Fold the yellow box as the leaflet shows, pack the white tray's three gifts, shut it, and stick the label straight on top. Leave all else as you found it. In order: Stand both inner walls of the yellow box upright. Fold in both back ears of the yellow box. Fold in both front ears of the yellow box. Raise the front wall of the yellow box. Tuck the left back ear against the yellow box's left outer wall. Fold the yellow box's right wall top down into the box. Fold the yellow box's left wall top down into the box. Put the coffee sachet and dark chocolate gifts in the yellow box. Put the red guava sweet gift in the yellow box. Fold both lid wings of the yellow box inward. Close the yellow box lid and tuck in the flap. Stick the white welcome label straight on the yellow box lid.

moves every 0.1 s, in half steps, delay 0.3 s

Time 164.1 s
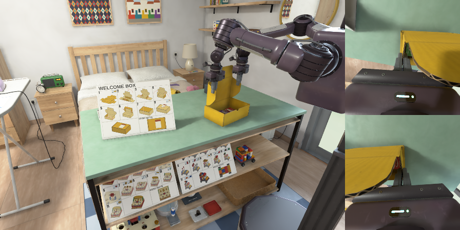C527 R608607558498600503582500557002e675520545 L562607526497600503582501557002e551521458

R516534477532500524500 L518534475535500522500
R515540475535500524500e557542518 L516538477535500522500e470520450
R512542478535500524500e556596519 L516542480536500523500e470552458
R509544484536500526500e551614513 L514544485536500523500e475578463
R507544490535500524500e538594503 L511544488535500522500e479580467
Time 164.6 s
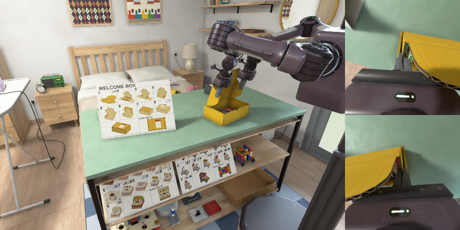C527 R611612552481594528586503551002e688523549 L566612521480594528577498563002e543524447

R507546493530500520500e531572496 L508544488530500520500e488570472
R505540494525500518500e530552495 L505540491525500518500e492554473
R506534497519500512500e524530495 L503534494519502512512e495532470
R503522503509500505500e517514497 L498522496509504508500e495516473
R500514506e513512498 L496514499e496510477
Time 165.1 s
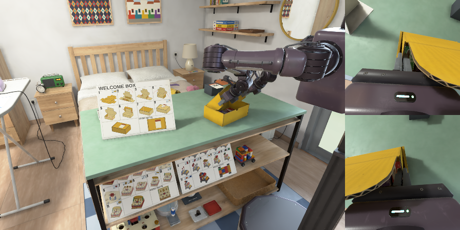C527 R614623546461573556585506552002e699548551 L570622516460573556578495563002e538543439

R500512506499502499500 Le495510482
L499508499
L511492483499502501500e493542461
L516474466494506503500e495572435
L501468452490516507500e487538414
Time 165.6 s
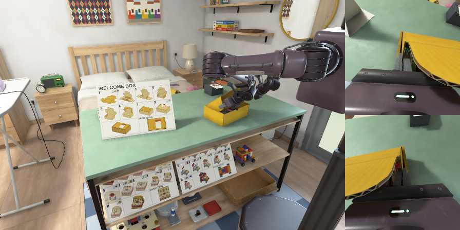C527 R615626545456565563585506552002e701550551 L570626514456565562579495561009e537548436

L486472448486528512500e480478404
L476482455483536512500
L465496467482540510500
L458502472479540511500
L458502472479544511500
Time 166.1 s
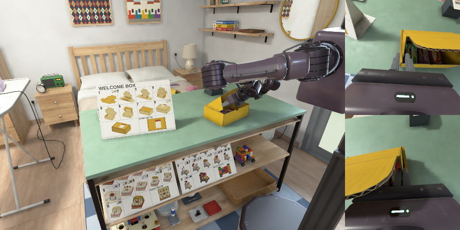C527 R615626545457565562585506552002e701550551 L573618504460566563586503551014e534551421

L460502473481542512500
L475502485488524507500
L491502497496508502500
hold
hold
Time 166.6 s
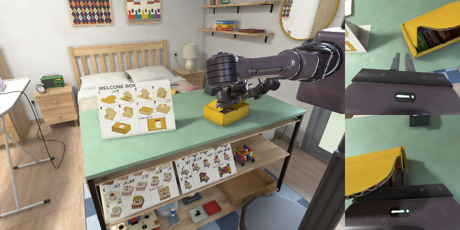C527 R615626545457565563585506552002e701551551 L562616495477575562597519513014e535541395

L499504504
hold
L497506506
L496508507
L495508509
hold
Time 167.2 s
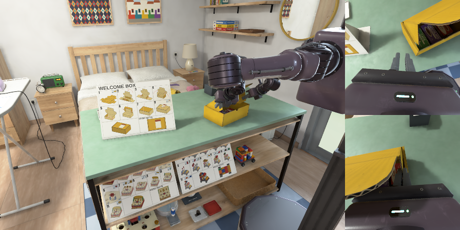C527 R615626545457565563585506552002e701551551 L561616494478576562597520509014e535541393

hold
hold
L489498520493520504486
L479490537486542512500
L470486549482554516500e500478503
L466486553479562516500e496470519
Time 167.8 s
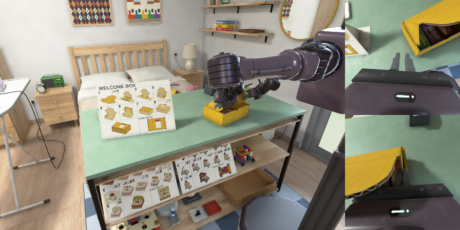C527 R615626545457565563585506552002e701551551 L561617495478576562597520509014e535541394

L465484555479564516500
L466484553479564516500
L473488555478564518500
L481496559481560518500
L497512574486538509500e508472568
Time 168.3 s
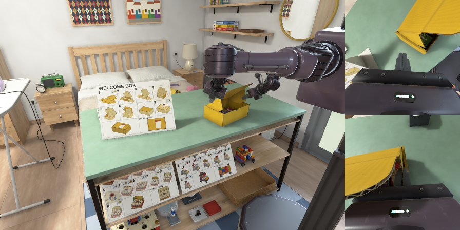C527 R615626545457565563585506552002e701551551 L553612507498584555585531457000e533535404

L514526590492514500500
L527536597494504495500
L534542595496500493500
L537544595497500494500
L540546595496500496500
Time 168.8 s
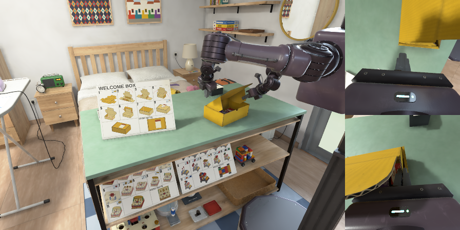C527 R615626545457565563585506552002e701551551 L551612525510591540556529422000e536530430

L538550594496498496500
R500512508500500500512 L537554589497498494500e546518562
R498510511500498500500e517502497 L538564571
R493510513500496497500e518506498 L538574550
L531570529
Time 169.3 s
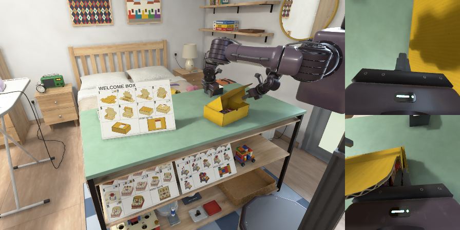C527 R615626545457565563585506552002e701551551 L563623550515592536556522420000e548539458

R499506501 L518552516
R511492486e538540492 L506532508
R526476472501496496500e562570481
R543468477504486490500e580550479
R552470491505476486500e589496484
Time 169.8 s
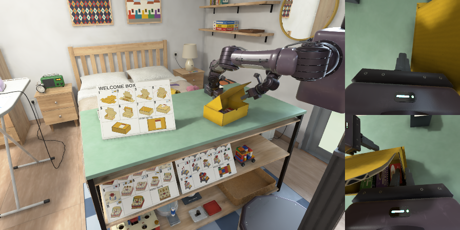C527 R614626546456565562584505554014e701550551 L573638561517592536557521420000e561548470

R547484508505468480500
R540496521504462479500
R541502530504458479500 L495514506
R546502532505452474500 L493520507
R543496524505446472486 L493524507
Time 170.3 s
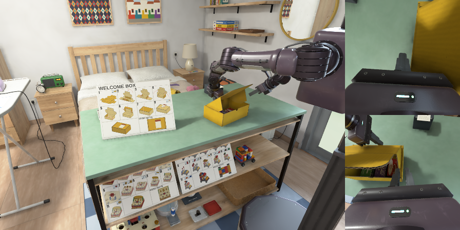C527 R625617541453568557573494568014e720552548 L573639560517592535557520420000e562549470

R525488494499442472500 L493526507
R510482466496440472500 L493524507
R504478455495438470500e515472490
R507476454495436468500e500470500 L492520506
R507476454495436468500e492470506
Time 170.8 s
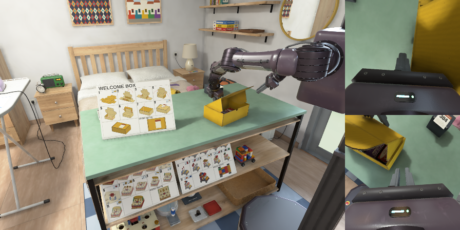C527 R637614546448578535531479593014e741542539 L573640561517592535557520420000e563550471

R506478456493438469500
R500482459493438469500
R487484458488444469500
R456486448469468471500
R426488436454490473500e395476527
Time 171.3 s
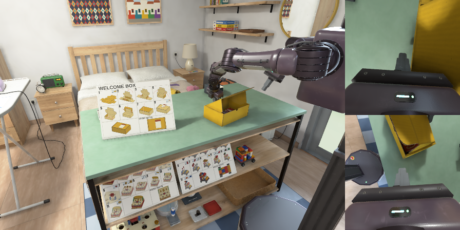C527 R640607533461592503467484593000e735535543 L573641561517592535557520420000e564550471

R412492436450500475500e390488518
R406496445454502479500e394504508
R407502453468502487500e408508499
R415506462484500493500e431502495
R433508472494500497500
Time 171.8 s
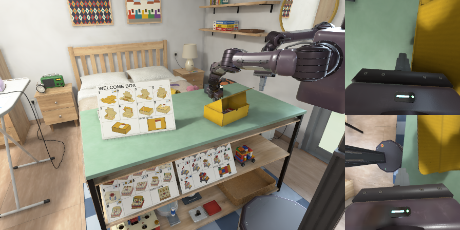C527 R627603517487593465444522580000e705530551 L573641561517592535557520420000e563551471

R451508485
R474506495
R490504502
hold
hold
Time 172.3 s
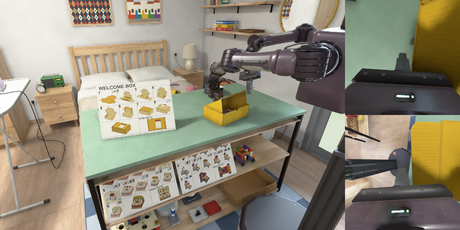C527 R607603508493587451446538575000e682532549 L573641561517592535557520420000e563550471

hold
hold
R493504504
R492504503
hold
hold
